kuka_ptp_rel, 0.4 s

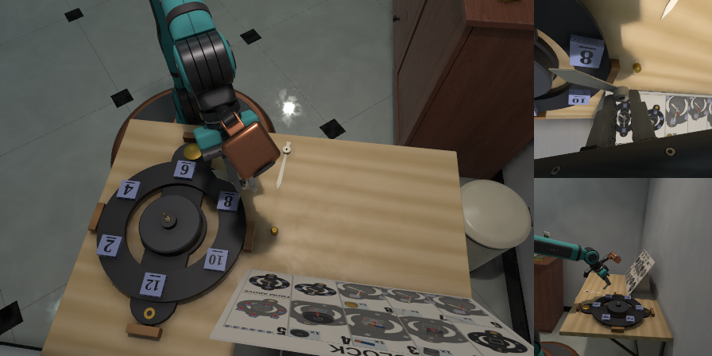R joints 92 -24 128 2 41 -2, 50 -472 111, 0 -57 -82, 100 -2 1, 16. Base. Camera -25 -801 741, 16 44 -88, 92 -40 -3

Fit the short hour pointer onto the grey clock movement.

PTP_REL {A1 12.67, A2 0.60, A3 -0.98, A4 4.82, A5 0.62, A6 -8.06}
GRIP(0.1)
